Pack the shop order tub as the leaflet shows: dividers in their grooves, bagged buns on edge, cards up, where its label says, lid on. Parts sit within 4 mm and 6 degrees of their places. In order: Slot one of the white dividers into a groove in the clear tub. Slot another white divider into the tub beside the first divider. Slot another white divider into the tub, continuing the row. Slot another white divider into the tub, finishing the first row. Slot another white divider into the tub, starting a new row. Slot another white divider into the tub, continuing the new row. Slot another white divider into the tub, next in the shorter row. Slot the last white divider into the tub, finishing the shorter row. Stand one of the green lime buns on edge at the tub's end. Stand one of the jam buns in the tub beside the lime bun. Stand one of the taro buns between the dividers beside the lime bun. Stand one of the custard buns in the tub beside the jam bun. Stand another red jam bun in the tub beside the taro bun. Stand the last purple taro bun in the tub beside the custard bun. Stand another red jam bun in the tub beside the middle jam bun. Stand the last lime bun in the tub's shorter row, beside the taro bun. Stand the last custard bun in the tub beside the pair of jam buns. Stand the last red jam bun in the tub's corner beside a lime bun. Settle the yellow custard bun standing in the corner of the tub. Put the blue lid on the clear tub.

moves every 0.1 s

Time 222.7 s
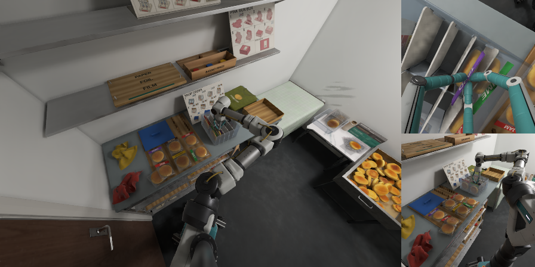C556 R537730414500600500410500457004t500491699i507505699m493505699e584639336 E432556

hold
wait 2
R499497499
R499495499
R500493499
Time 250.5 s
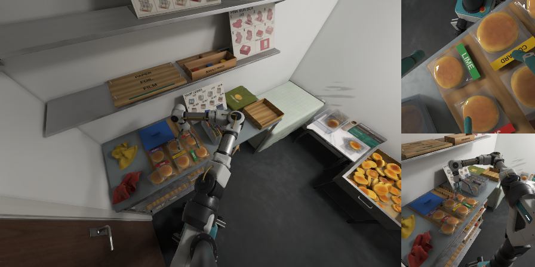C556 R478730378521591465422537551166t500411700i578545700m422545700e546650368 E432556

R459516467500521489500
R460517467500521488500
R463516468501519489500
R469513473501516490500
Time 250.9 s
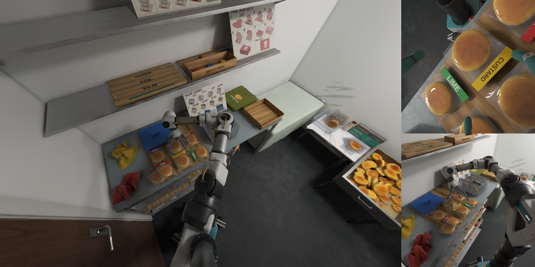C556 R463736365524588459445548569166t500411700i578545700m422545700e534658373 E432556

R476510479501512493500
R486505486500508496500
hold
hold
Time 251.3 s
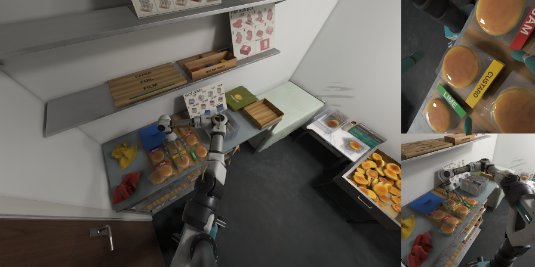C556 R457739360526586456457551575166t500411700i578545700m422545700e528662374 E432556

R501499499
hold
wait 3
R502499499
hold
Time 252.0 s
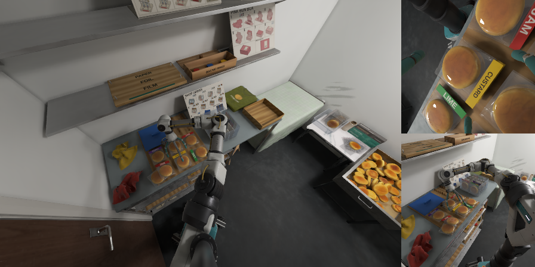C556 R457739360525586456457551575166t500411700i578545700m422545700e528662374 E432556

hold
hold
hold
R501512498501500500500t500505500i496497500m504498500
R502525498t500511500i491495500m509495500
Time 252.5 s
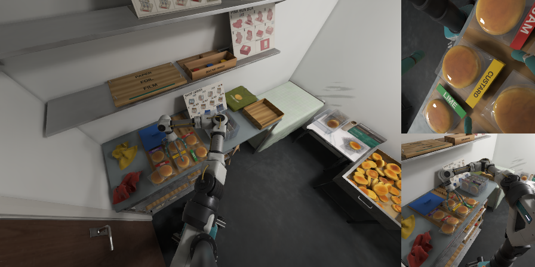C556 R457740360525586456457550575164t500412700i577544700m423544700e528662374 E432556

R502529498t500511500i490494500m510494500
R501524500t500511500i491495500m509495500
R500515500t500511500i491495500m510495500
Rt500511500i490494500m510494500
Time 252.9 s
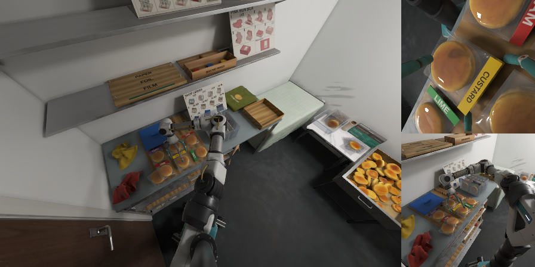C556 R458749360526586456457551575133t500428700i564537700m436537700e527664374 E432556

R499501500t500511500i490494500m510494500
R500498500t500511500i490494500m510494500
R500496500t500511500i490494500m510494500
R500494500t500511500i490494500m510494500
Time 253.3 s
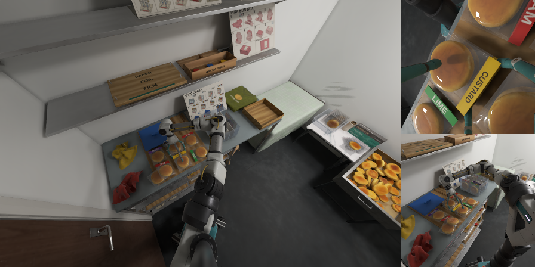C556 R457750361525586457457550575103t500443700i551529700m450529700e527665374 E432556

R500494500t500512500i490494500m510494500
R500494500t500512500i490494500m510494500
R500495500t500512500i490494500m510494500
R499495500t500512500i490494500m510494500
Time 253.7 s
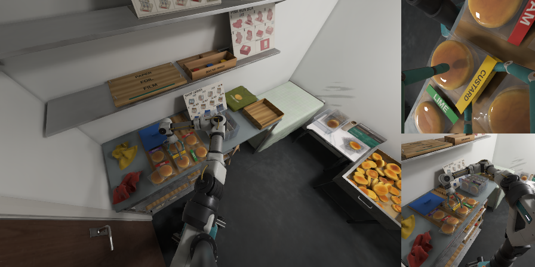C556 R457748361525587457457550575074t500458700i538522700m462522700e527664374 E432556

Rt500512500i489494500m511494500
R499498500t500513500i489494500m511494500
Rt500513500i489494500m511494500
R500499501t500513500i489494500m511494500
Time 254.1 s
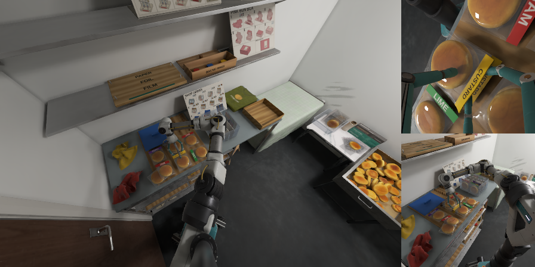C556 R457748362525586457457550575043t500475700i525515700m475515700e527664374 E432556

R500499501t500513500i489493500m511493500
Rt500513499i489493499m511493499
R500499499t500507499i489493499m512493499
Rt500502499i494496499m506496499
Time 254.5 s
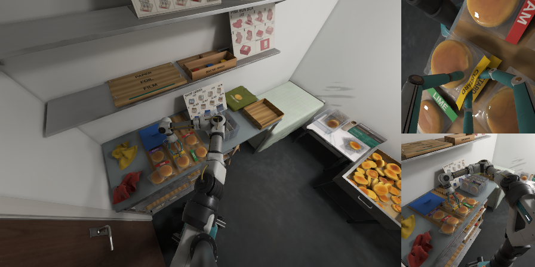C556 R457748362525586457457550575019t500486700i514508700m485509700e526665374 E432556

Ri494496499m506496499
R501498498t500505498i496497498m504497498
R502490496t500508498i493496497m507495497
R503480495
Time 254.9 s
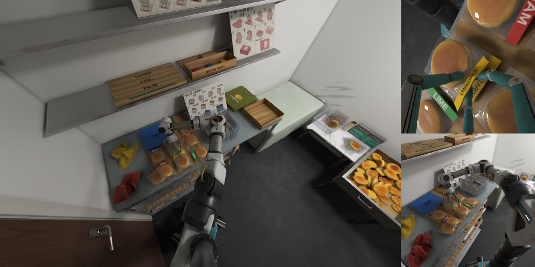C556 R457747362525586457457550575013t500487699i511507699m490507699e527664374 E432556

R503467494501499502500
R502457494502499504500
R500447498503497509500t500504499
R500442503503495513500
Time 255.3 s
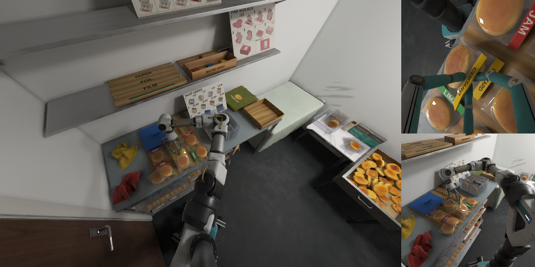C556 R457734361522588459454547575008t500489699i509506699m492505698e531660374 E432556

R505441512504492516500
R512442520505489517500t500504499i497497499
R521447528507485516500m502498499e536480488
R530453532507483514500e537484485
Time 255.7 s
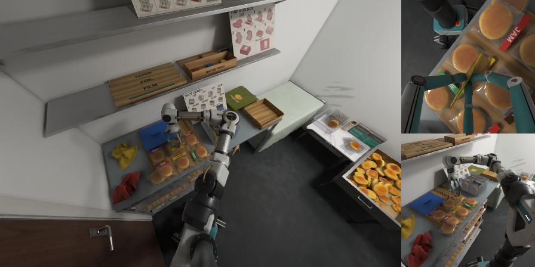C556 R459715368509594466437531571003t500491699i506505698m494504698e542652370 E432556

R536458535508481512500t500503499
R539462537508481511500
R541464538509480509500i498498500
R541466538509480508500
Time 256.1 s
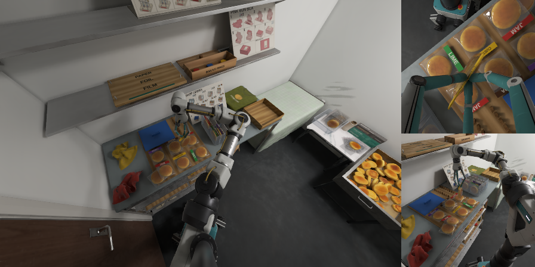C556 R471702381501597477419515557003t500491699i506505698m494504698e554647364 E432556

R541468539509480507500
R540470539508479507500m502499500
R540474539508479506500e521482483
R540477540509478505500e519471481
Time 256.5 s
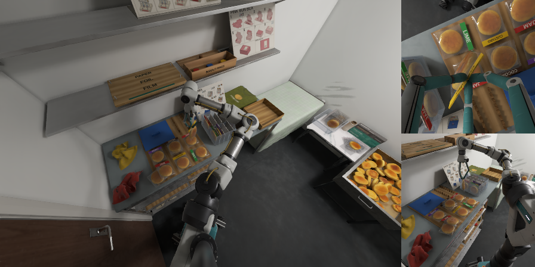C556 R484693396497599486407502537002t500491699i506505698m495504698e563643358 E432556

R539479541509478504500t500504499i498497499m502498499e516471482
R539481541509478503500
R538485541508478503500
R538489542508478502500
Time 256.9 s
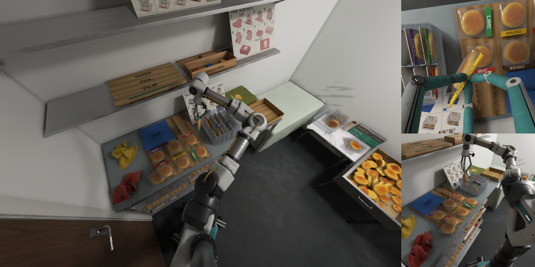C556 R498686411495600495401496512002t500492699i505505698m495504698e567636353 E432556

R537492542508477501500
R536494542508477500500
R536497542507477499500
R535500542507478498500
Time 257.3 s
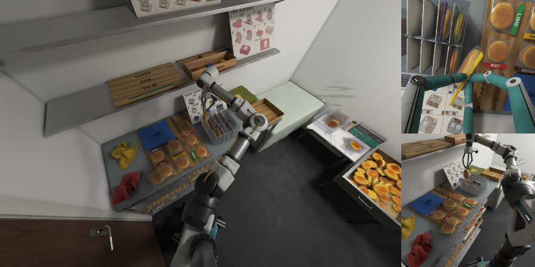C556 R510685426494600501401494484002t500492699i505505698m495504698e568636353 E432556

R533501539506479498500
R529501534506481498500
R523500527505485498500
R517500520504489498500
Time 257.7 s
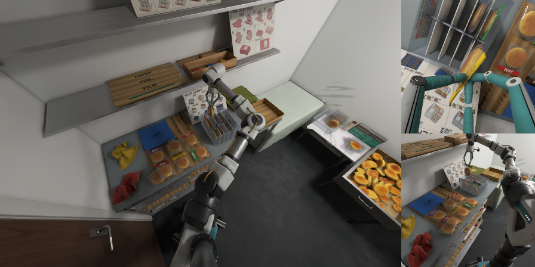C556 R521685439495600506408498462002t500492699i506505699m495504698e566637354 E432556

R510499511
R504498504502497499500
hold
R500498498
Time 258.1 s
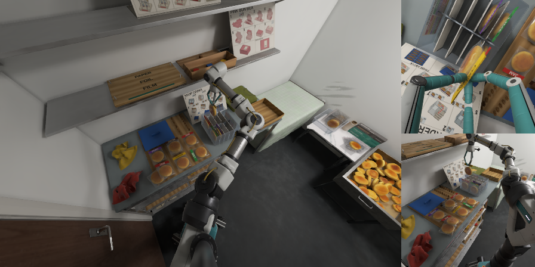C556 R523686442496600508410500457002t500492699i506505699m495504698e565637355 E432556

hold
hold
hold
hold
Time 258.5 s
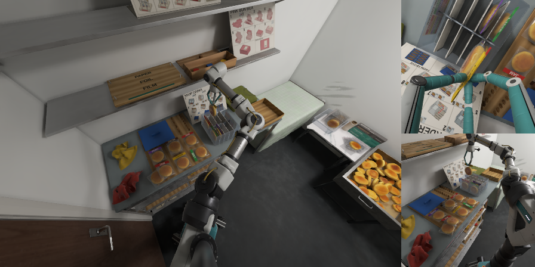C556 R523686442496600508410500457002t500492699i505505699m494504698e565637355 E432556

R499498497
hold
hold
hold
